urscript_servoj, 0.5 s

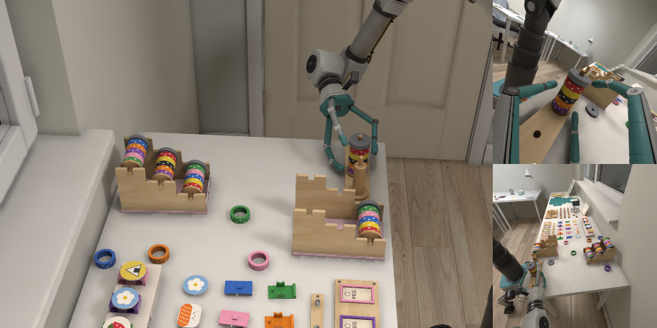R joints 56 82 -119 79 -1 84 115, 299 -348 68, -1 98 -17, 100 0 0, 82, tips 0 -48 199, 41 23 199, -41 24 200. Torso joints 324. Base. Camera 712 891 1115, -10 -76 -64, -99 15 -2
servoj([0.9723, 1.4327, -2.0687, 1.3833, -0.0135, 1.4745, 2.0000])
rq_move(135)
set_thumb([0.000, -0.048, 0.199])
set_index([0.041, 0.023, 0.199])
set_middle([-0.041, 0.024, 0.200])
set_torso([0.324])
set_base([0.000, 0.000, 0.0000])

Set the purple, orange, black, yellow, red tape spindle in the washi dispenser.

servoj([0.9645, 1.4216, -2.0692, 1.3790, -0.0093, 1.4657, 2.0015])
rq_move(161)
set_thumb([0.000, -0.037, 0.199])
set_index([0.031, 0.017, 0.199])
set_middle([-0.031, 0.018, 0.199])
